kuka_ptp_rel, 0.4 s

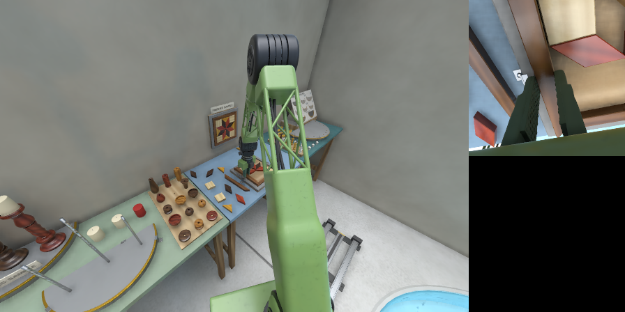R joints 5 38 120 -1 23 -34, 737 -55 33, 0 -1 -100, 50 -86 1, 20. Torso joints 554. Base. Head -12 36. Camera 26 176 721, 79 -17 -58, -21 -98 0

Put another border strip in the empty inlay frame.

PTP_REL {A1 0.02, A2 0.75, A3 0.27, A4 -0.05, A5 -1.00, A6 0.04}
GRIP(12.3)
